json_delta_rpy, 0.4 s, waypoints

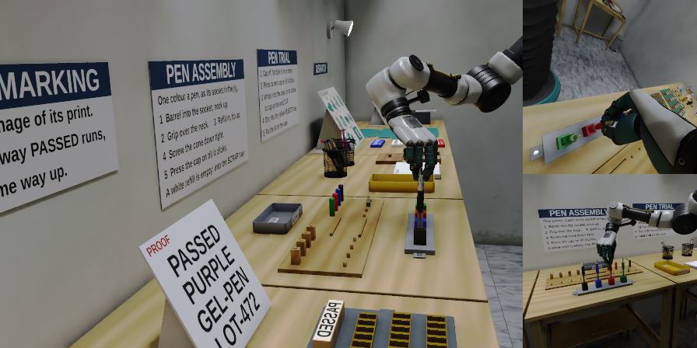R 442 -354 130, 0 0 -100, 23 97 0, 3, tips 15 36 124, 24 54 125, 6 54 126, -10 40 66, -21 39 59. Base. Camera 1478 355 394, -62 -76 -20, -77 64 -5

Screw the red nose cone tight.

{"arm": {"position": {"x": -1.9, "y": -0.3, "z": -0.2}, "rotation": {"roll": 0.0, "pitch": -0.1, "yaw": -45.7}, "grip": 0.00, "thumb": {"thumb_x": 2.0, "thumb_y": 12.5, "thumb_z": -4.6}, "index": {"index_x": -1.7, "index_y": -5.4, "index_z": -2.1}, "middle": {"middle_x": -0.9, "middle_y": -4.7, "middle_z": -2.6}, "ring": {"ring_x": 0.0, "ring_y": 0.0, "ring_z": -4.6}, "little": {"little_x": 1.1, "little_y": 0.4, "little_z": -4.3}}}
